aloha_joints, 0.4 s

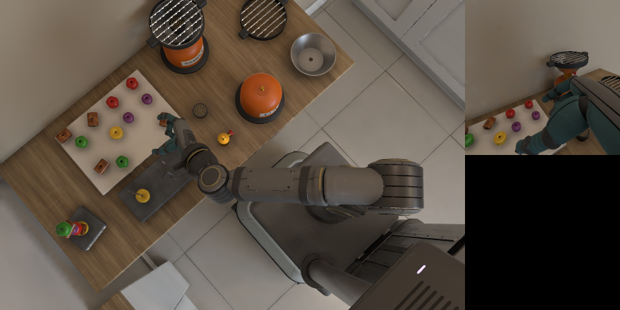R joints -30 -9 17 125 111 -42 -21, 435 239 192, 56 51 -65, 67 -74 0, 45, tips 13 0 105, 12 78 106, 5 37 62. Torso joints 528. Base. Camera 182 243 1084, 12 -11 -99, -66 -75 0
[-0.518, -0.154, 0.302, 2.181, 1.940, -0.731, -0.368, 0.56, 0.013, 0.000, 0.105, 0.012, 0.078, 0.106, 0.005, 0.037, 0.062, 0.528, 0.000, 0.000, 0.000]

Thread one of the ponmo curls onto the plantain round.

[-0.407, -0.009, 0.246, 2.382, 1.392, -0.657, 0.229, 0.56, 0.012, 0.000, 0.105, 0.012, 0.079, 0.106, 0.005, 0.036, 0.062, 0.528, 0.000, 0.000, 0.000]
